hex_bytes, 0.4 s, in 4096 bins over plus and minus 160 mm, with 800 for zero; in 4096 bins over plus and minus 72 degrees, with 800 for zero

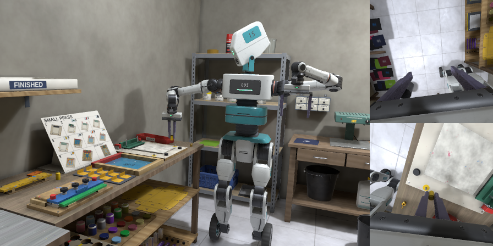R -76 409 2019, 1 99 14, -99 -1 16, 19. L 614 196 1674, 0 100 0, -93 0 38, 128. Base. Camera 1275, 0 15 99, 100 -3 0

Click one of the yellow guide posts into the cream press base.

8176FE8D1800800800FFF800800800800800800000800800800
